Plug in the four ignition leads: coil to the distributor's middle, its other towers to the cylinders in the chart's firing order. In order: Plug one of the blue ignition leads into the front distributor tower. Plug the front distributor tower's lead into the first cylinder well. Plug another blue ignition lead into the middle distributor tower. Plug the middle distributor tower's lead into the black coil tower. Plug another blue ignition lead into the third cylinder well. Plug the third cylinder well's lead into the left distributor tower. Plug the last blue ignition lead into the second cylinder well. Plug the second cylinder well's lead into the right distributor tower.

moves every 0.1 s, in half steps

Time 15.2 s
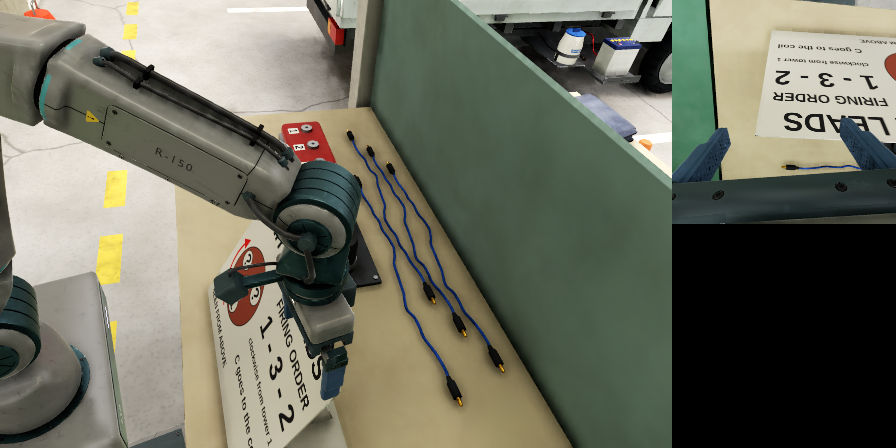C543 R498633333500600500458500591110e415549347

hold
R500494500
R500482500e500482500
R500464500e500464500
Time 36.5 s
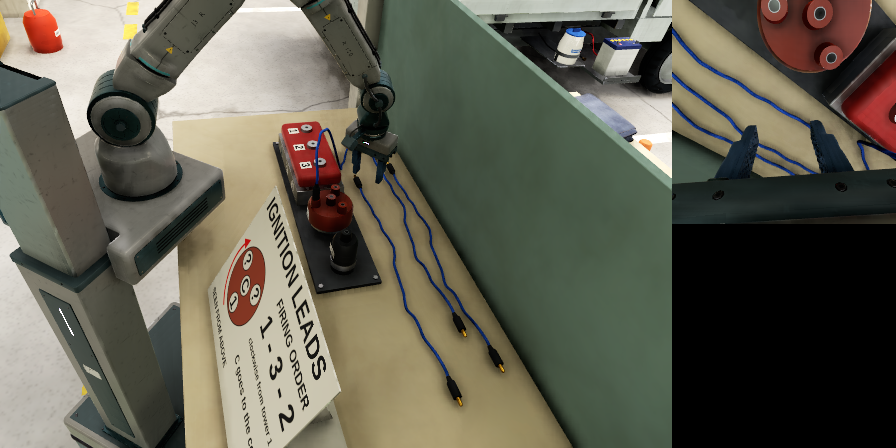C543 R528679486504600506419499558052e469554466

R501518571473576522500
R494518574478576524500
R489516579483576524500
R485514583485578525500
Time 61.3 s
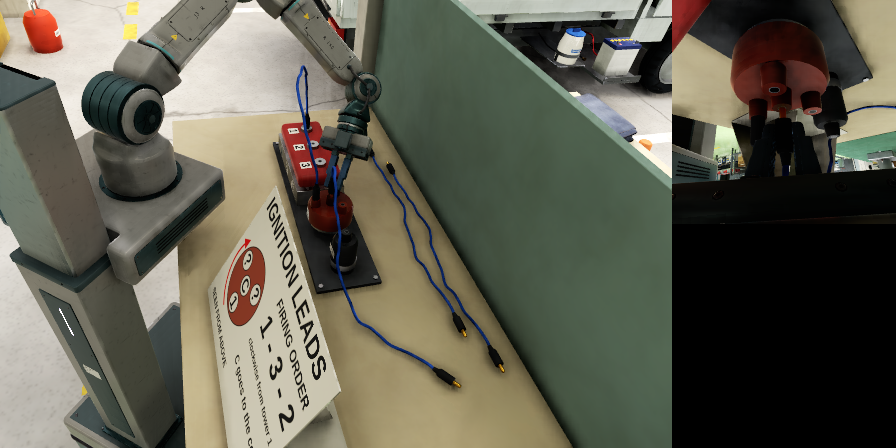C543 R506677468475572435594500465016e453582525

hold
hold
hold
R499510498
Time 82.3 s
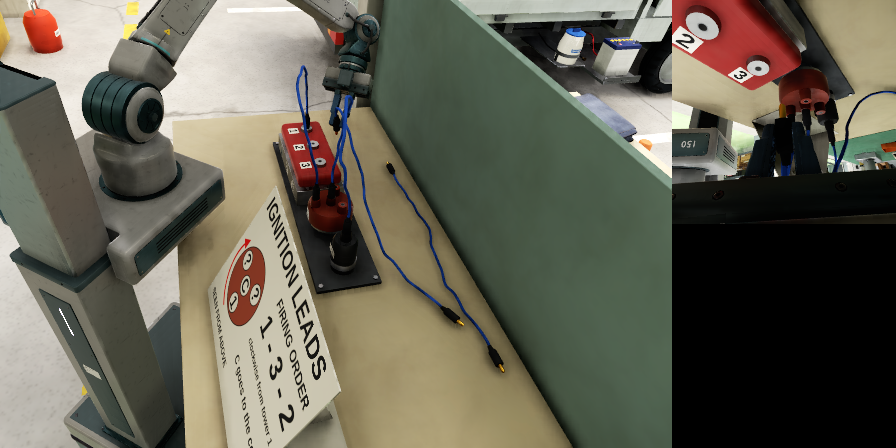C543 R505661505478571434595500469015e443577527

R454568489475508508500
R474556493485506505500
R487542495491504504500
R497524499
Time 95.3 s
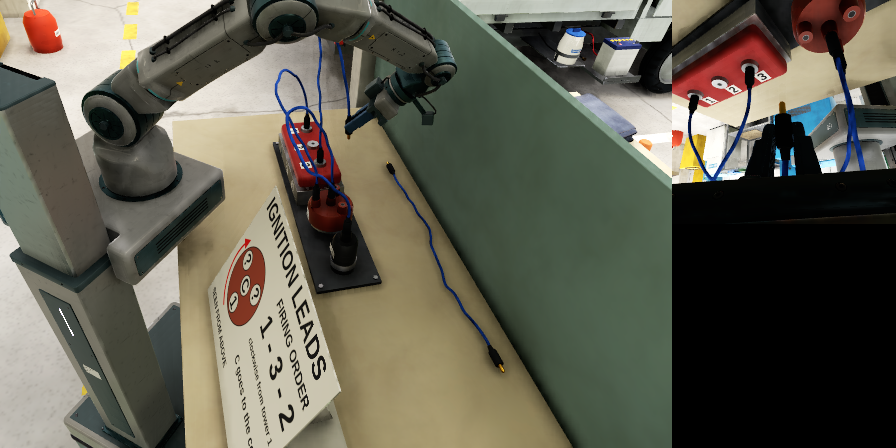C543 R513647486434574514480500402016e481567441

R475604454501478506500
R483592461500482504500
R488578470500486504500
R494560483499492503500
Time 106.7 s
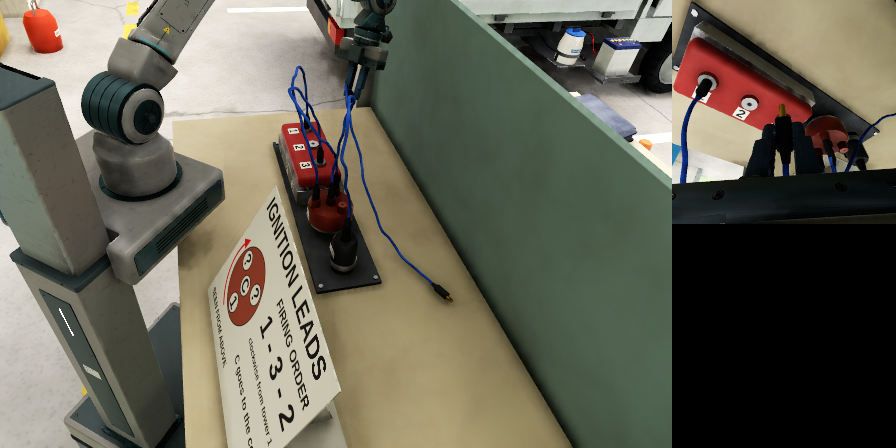C543 R514651527479593469582500443016e448568518

R415530481456522533500
R419556484459520534500
R426572489464518531500
R443578492470514526500
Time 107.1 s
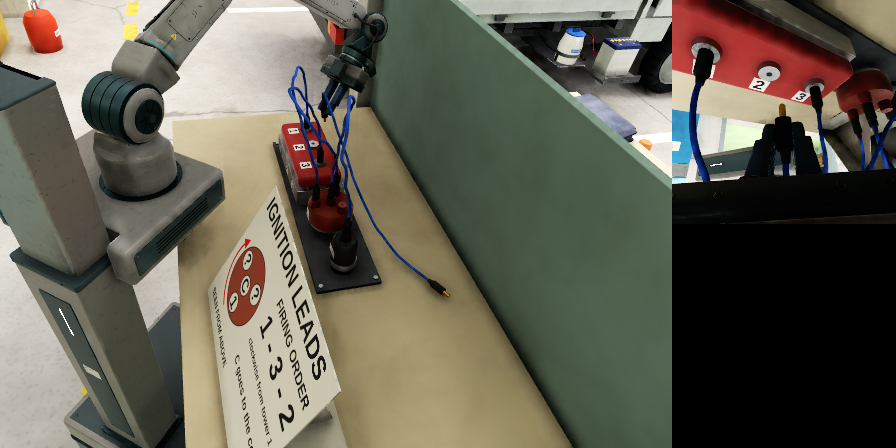C543 R498663524455574450574500433016e449580526

R460572495478510519500
R478558495488506512500
R488542497495504507500
R496522500
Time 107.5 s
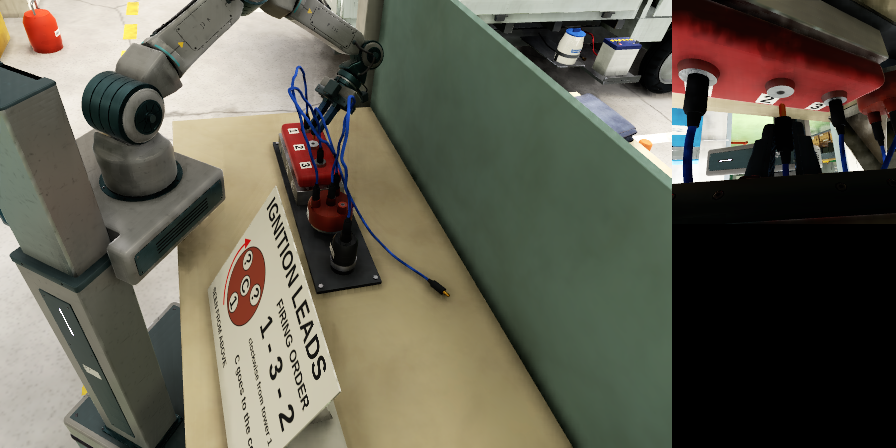C543 R494674523447566447571500430016e452592530

hold
hold
hold
R498504496
R497508495
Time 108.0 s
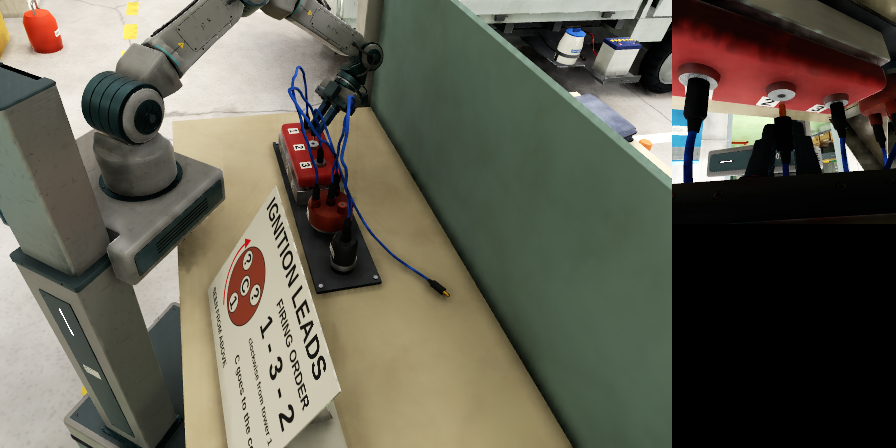C543 R494675523447566447571500430016e453592530

R496510497498500501500
R499510498
R500510500
R500510500
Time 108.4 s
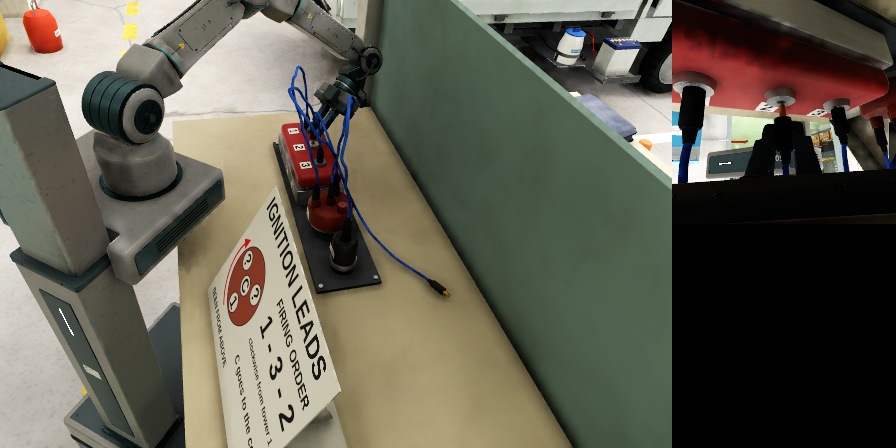C543 R493677523447565446571500430016e453594530

R500512500
R500512500
hold
hold
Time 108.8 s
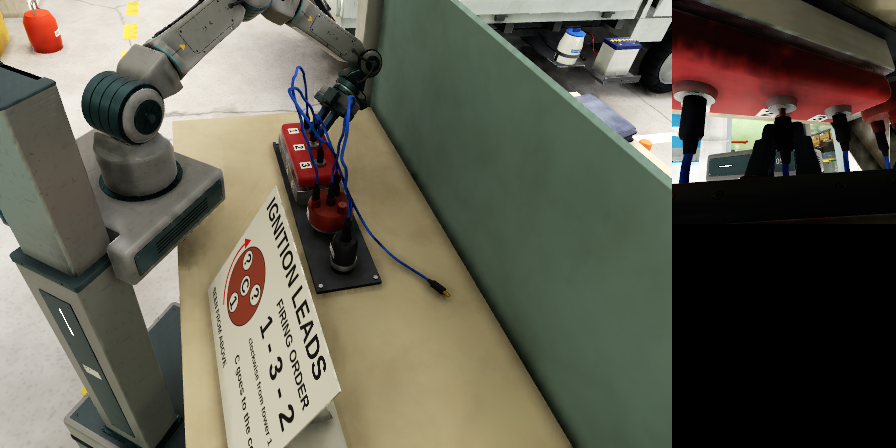C543 R493679523447565446571500430016e453595531

hold
R499510498
R499518498
R499522498
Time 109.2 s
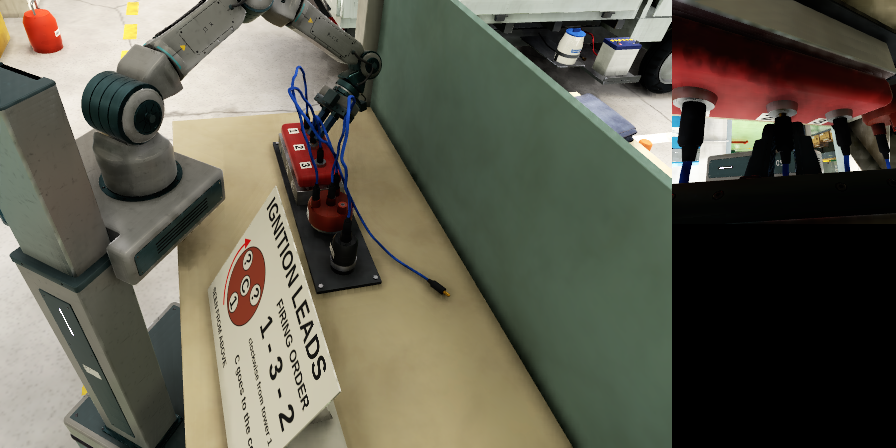C543 R493680523447565446571500430016e454596531

R499522498
R499522498
R499518498
hold
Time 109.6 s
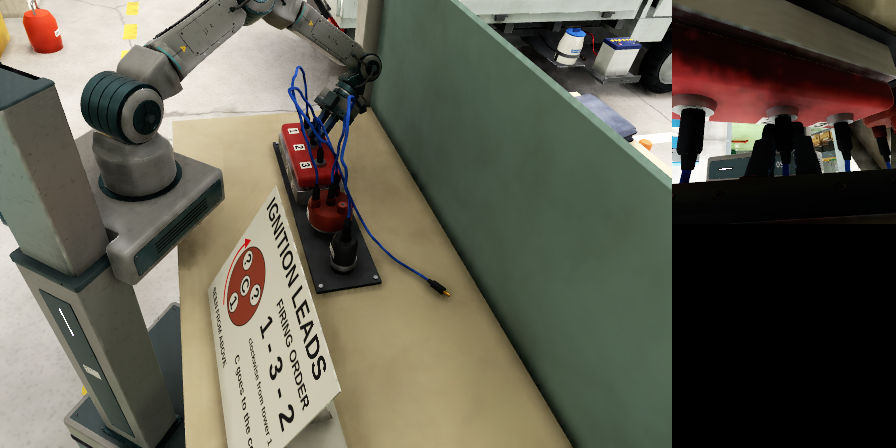C543 R493681523446565446571500430016e454597531

hold
R499508498
R499500498
R499498498
hold
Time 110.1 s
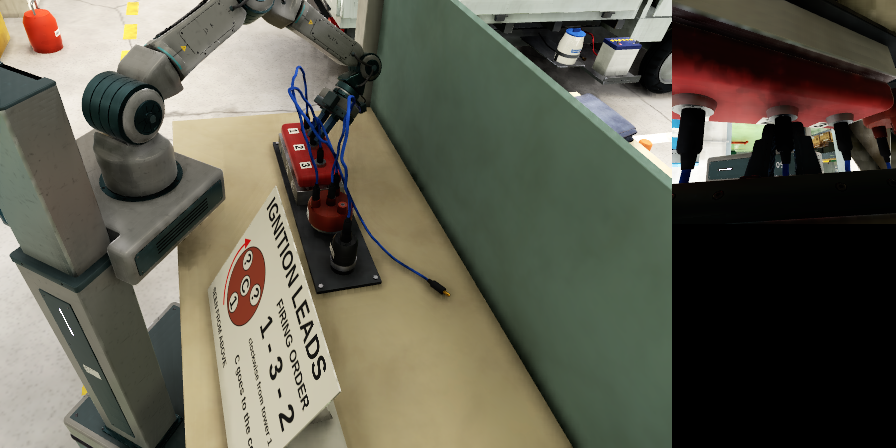C543 R493681523447566446571500430016e454597531

hold
R499498498500500500514
R499500498500500500509
hold
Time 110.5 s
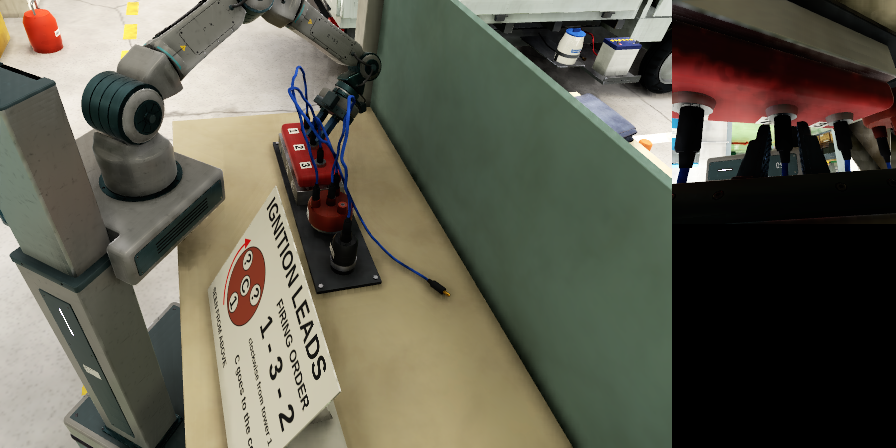C543 R493681523447566447571500430025e454596531

hold
hold
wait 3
R520478517502494499500
R542458531505486496500
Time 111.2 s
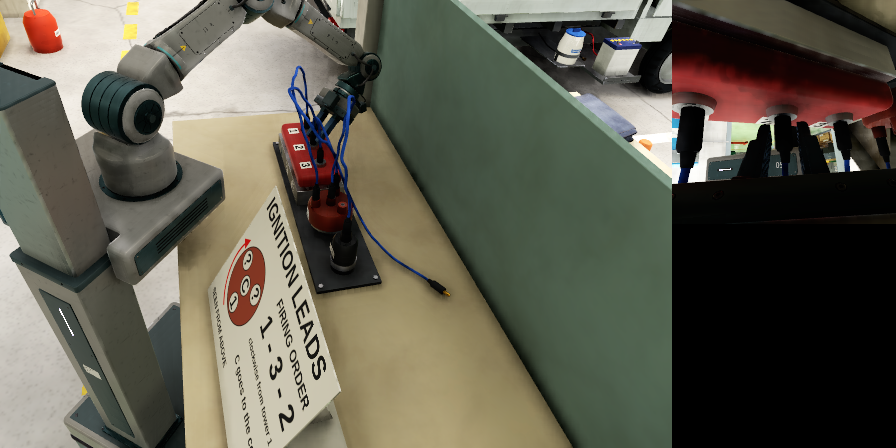C543 R494680524448566446572500431025e454596531

R562454527511464490500
R568464511519442489500
R567474496525428488500
R565484486528426489500
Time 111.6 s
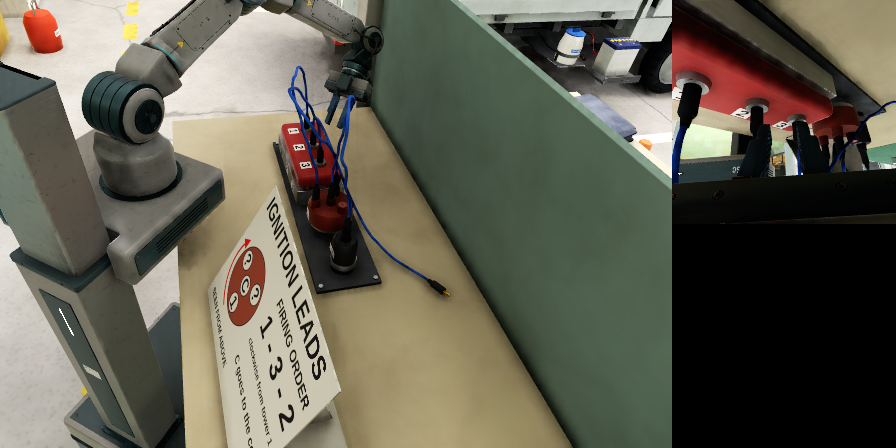C543 R507672527473576441591501460025e451590530

R560490482528426493500
R555494480527424496527
R549496478529424499500
R542498477529424504500
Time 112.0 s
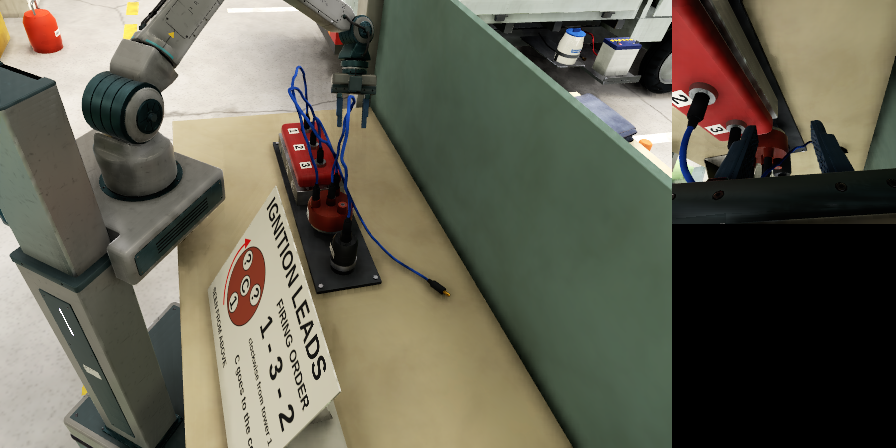C543 R519671523505587451599501511052e445575525

R539498474526424507500
R532500475523424511500
R525500474522424514500
R522500472520424514500
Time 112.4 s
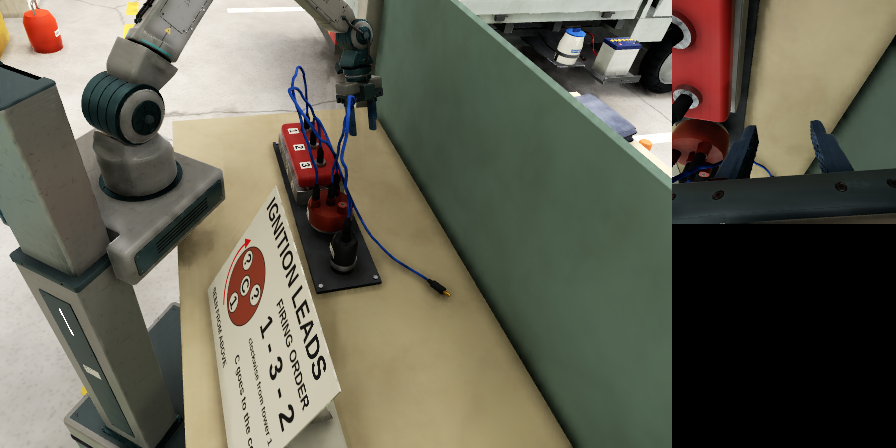C543 R526670518519595474579501561052e449562511

R519502466518426518500
R517504463514426520500
R516506456511424522500
R517506452509424522500
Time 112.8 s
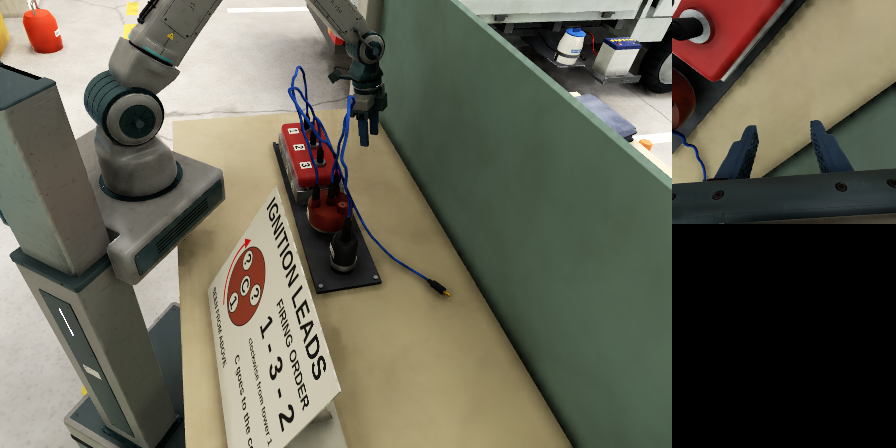C543 R530671511514599494537501593052e459555492

R516508446505424524500
R518510438503424525500
R521512430499424525500
R525514423495424527500
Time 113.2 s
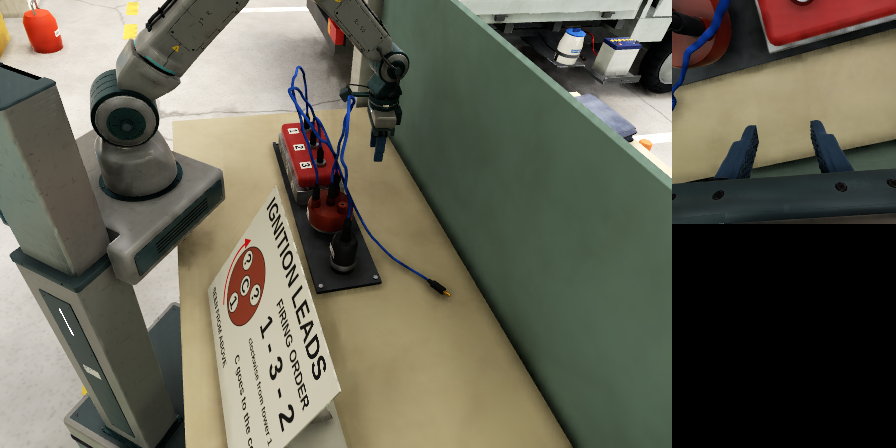C543 R533673498499600499483501599052e471558476

R529514419491424527500
R533516413487426524500e550546458
R536518405484426521500e546546466
R539518398481426520500
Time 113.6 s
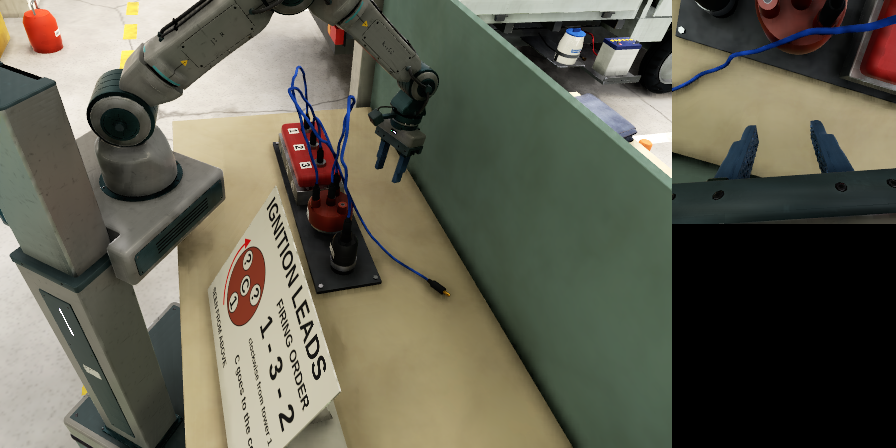C543 R540676480485598486435501576052e481567467

R544520398478426519500
R547522397477426516500
R550524393474426511500
R554526391472426507500
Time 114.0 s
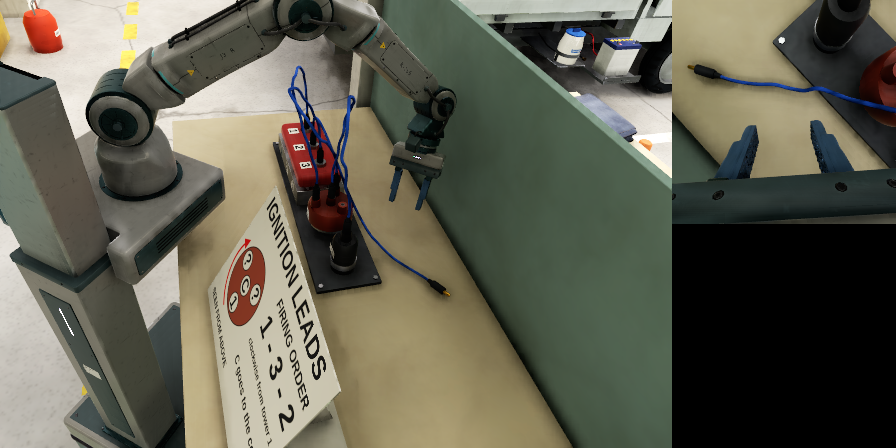C543 R550681458487592463406500533052e487576464

R557528394470426503500
R559532398470426502500
R557538403471428496500
R552544415474434493500
